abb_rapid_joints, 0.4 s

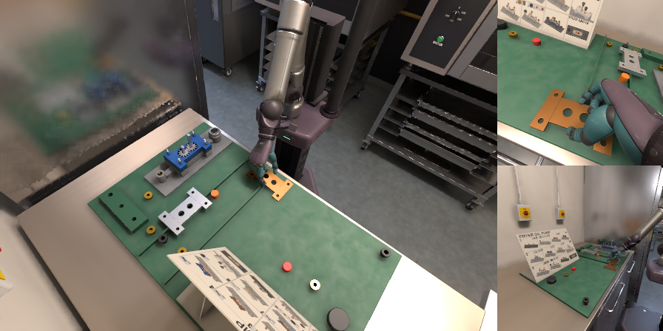R joints 29 3 47 143 145 10 -118, 376 164 39, 0 42 -91, 100 1 1, 31, tips 15 15 124, 15 79 125, 6 43 74, -10 40 66, -22 39 60. Torso joints 594. Base. Camera 849 449 817, -47 -38 -79, -65 76 2
MoveAbsJ [29.3,3.1,47.5,143.4,144.9,10.3,-117.8], vmax, fine, tool0;
g_MoveTo 30.8;
Set_thumb [15.5,15.1,124.4];
Set_index [15.3,78.6,125.4];
Set_middle [6.1,43.2,74.3];
Set_ring [-9.6,40.3,66.1];
Set_little [-21.6,39.2,60.0];
Set_torso [594.4];
Set_base [0.0,0.0,0.0];

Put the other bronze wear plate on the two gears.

MoveAbsJ [31.5,2.1,49.4,143.2,138.4,9.8,-111.1], vmax, fine, tool0;
g_MoveTo 28.4;
Set_thumb [14.9,15.2,124.4];
Set_index [15.3,72.6,125.5];
Set_middle [6.1,43.7,74.3];
Set_ring [-10.1,40.3,66.2];
Set_little [-21.4,38.8,59.9];
Set_base [-0.1,0.1,0.0];
